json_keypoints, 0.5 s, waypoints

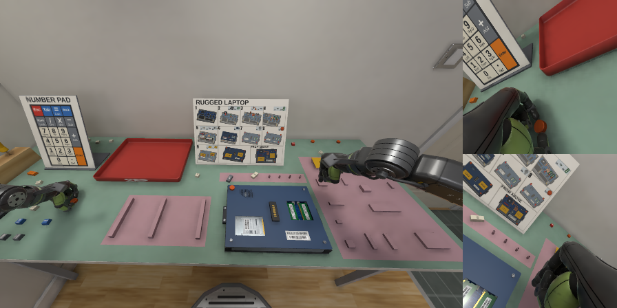R 430 -302 910, -1 0 -100, 100 -1 -1, 0, tips 21 44 80, 17 46 124, 6 43 75, -10 41 66, -23 39 59. L 424 610 776, -1 0 -100, -94 -33 1, 12, tips 17 -28 107, 17 -66 107, 6 -43 74, -10 -41 66, -21 -39 60. Base. Head 0 42. Camera 104 0 1318, 74 0 -67, 0 -100 0
{"right": {"points": [430.5, -302.8, 1029.6, 419.8, -302.2, 909.7, 439.8, -302.4, 909.5], "thumb": [21.1, 44.1, 80.2], "index": [17.4, 46.3, 124.0], "middle": [6.0, 43.4, 74.6], "ring": [-10.3, 40.7, 66.2], "little": [-22.5, 38.6, 59.4]}, "left": {"points": [424.5, 610.1, 895.7, 409.0, 604.9, 775.8, 438.7, 615.3, 775.6], "thumb": [17.5, -28.1, 106.7], "index": [17.4, -66.1, 107.4], "middle": [6.4, -43.3, 74.3], "ring": [-9.6, -40.6, 66.0], "little": [-20.9, -38.7, 60.0]}, "base": [0.0, 0.0, 0.000], "head": [0.000, 0.734]}

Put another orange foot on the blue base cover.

{"right": {"points": [431.3, -303.2, 1029.3, 420.4, -302.5, 909.4, 440.4, -302.7, 909.3], "thumb": [21.5, 44.3, 81.0], "index": [16.8, 49.2, 125.1], "middle": [6.1, 43.6, 74.6], "ring": [-10.3, 40.0, 66.8], "little": [-22.5, 38.4, 60.1]}, "left": {"points": [424.9, 608.9, 893.7, 409.1, 605.6, 774.0, 434.5, 614.5, 773.4], "thumb": [17.4, -29.9, 106.0], "index": [17.7, -62.1, 106.8], "middle": [6.4, -43.4, 73.5], "ring": [-9.7, -40.6, 65.7], "little": [-20.9, -38.8, 59.0]}, "base": [-0.1, 0.2, 0.000]}
